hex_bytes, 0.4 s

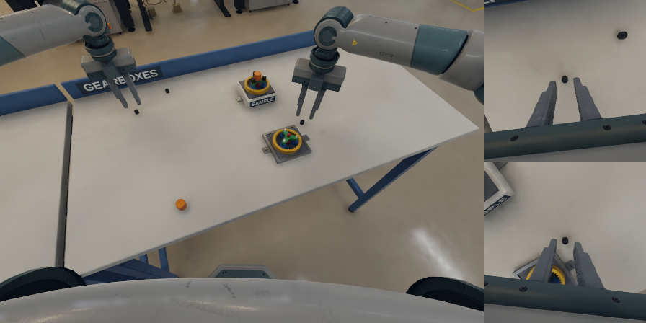R 205 511 512, 0 100 0, 94 0 -33, 32. L -373 510 563, 0 100 0, 94 0 35, 32. Base. Camera 562, 0 84 54, 100 0 0

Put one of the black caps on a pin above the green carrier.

8027FA953800800800C02800800800800800800BFF800800800
